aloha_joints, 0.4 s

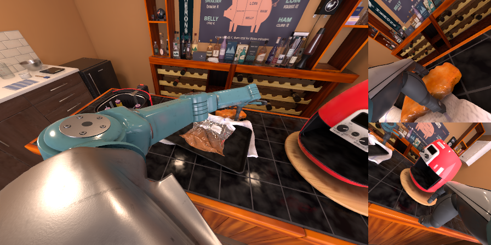R joints 90 77 -84 136 56 -57 51, 434 -250 309, 19 6 -98, 93 30 20, 26, tips 15 18 125, 15 75 125, 6 43 74. L joints 74 19 -65 39 29 -78 77, 664 341 165, 0 0 -100, -56 -83 0, 87, tips 15 5 125, 21 -95 127, 4 -99 125. Torso joints 427. Base. Head 52 43. Camera 85 66 629, 45 58 -68, 79 -61 0
[1.297, 0.333, -1.133, 0.672, 0.503, -1.354, 1.346, 0.91, 0.015, 0.005, 0.125, 0.021, -0.095, 0.127, 0.004, -0.099, 0.125, 1.566, 1.350, -1.461, 2.367, 0.982, -1.003, 0.883, 0.27, 0.015, 0.018, 0.125, 0.015, 0.075, 0.125, 0.006, 0.043, 0.074, 0.427, 0.000, 0.000, 0.000, 0.912, 0.750]

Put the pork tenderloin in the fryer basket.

[1.295, 0.335, -1.133, 0.675, 0.502, -1.352, 1.348, 0.93, 0.015, 0.005, 0.124, 0.021, -0.101, 0.123, 0.004, -0.099, 0.125, 1.565, 1.350, -1.461, 2.367, 0.982, -1.003, 0.883, 0.27, 0.015, 0.018, 0.125, 0.015, 0.075, 0.125, 0.006, 0.044, 0.074, 0.427, 0.000, 0.000, 0.000, 0.910, 0.750]
